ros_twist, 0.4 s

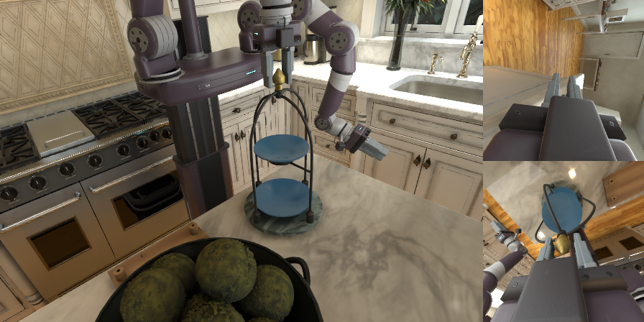R 385 -45 395, -1 0 -100, -28 -96 0, 41. L 484 344 60, 85 30 -44, 49 -12 86, 18. Base. Camera 863 -527 587, -69 51 -51, 63 77 -10

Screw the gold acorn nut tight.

right_twist: {linear: {x: 0.002, y: 0.000, z: 0.001}, angular: {x: 0.02, y: 0.00, z: 2.06}}
right_gripper: {position: 0.041}
left_twist: {linear: {x: 0.000, y: 0.000, z: 0.000}, angular: {x: 0.00, y: 0.00, z: 0.00}}
left_gripper: {position: 0.018}
cmd_vel: {linear: {x: 0.000, y: 0.000}, angular: {z: 0.000}}
